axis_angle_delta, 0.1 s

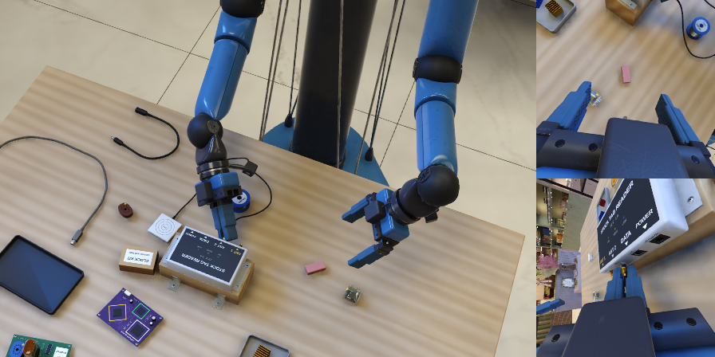R 565 -136 59, 80 41 -44, -11 -62 -78, 8. L 557 116 126, 15 -56 -82, -97 -25 -1, 94. Base. Camera 1398 35 1495, -57 -7 -82, -19 98 5

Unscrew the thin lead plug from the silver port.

right position: 0.0 0.1 -0.1; rotation: -0.98 0.19 0.00 12.1; gripper: 0.6
left position: 0.0 0.0 0.0
base: 0.0 0.0 0.0
